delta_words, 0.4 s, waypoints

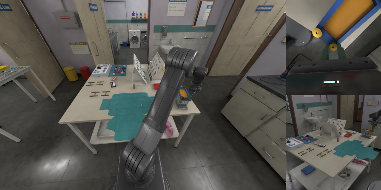R 397 528 597, 0 100 0, 70 0 72, 23. Base. Head -4 40. Camera 674, 0 64 76, 100 0 0

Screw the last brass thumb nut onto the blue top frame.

R left 1 down 1 cw 52 close 23 B500500500 E501500
